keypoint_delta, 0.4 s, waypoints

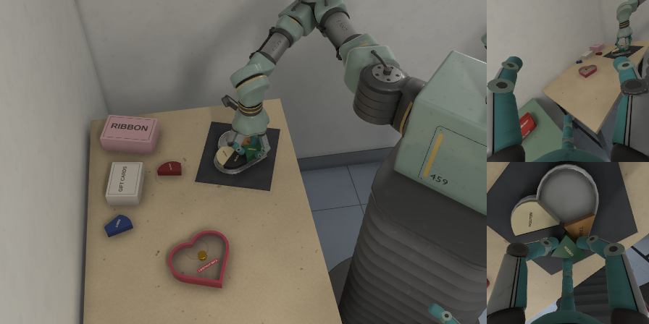R 5 1097 944, 1 100 0, 97 -1 26, 34, tips 0 -25 146, 22 12 146, -22 12 146. L 260 854 303, -84 7 54, 53 -12 84, 142, tips 0 82 147, 71 -41 147, -71 -41 147. Base. Camera 1139, -1 77 63, 100 1 0

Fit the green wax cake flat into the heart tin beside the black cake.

R500500500490500497511500503t500494500i506504500m494504500 L500500500500500500500500500 B500500500
